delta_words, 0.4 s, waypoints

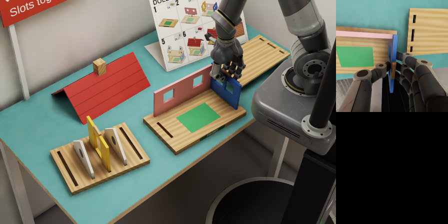R 254 1301 1455, 11 99 8, 79 -14 60, 3, tips 0 -13 175, 30 13 178, 0 13 178, -30 13 178. Camera 1443, 2 72 70, 100 -3 0

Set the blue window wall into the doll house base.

R left 1 down 7 tipaway 0 close 3t500513494i500493497m500493497r500493497
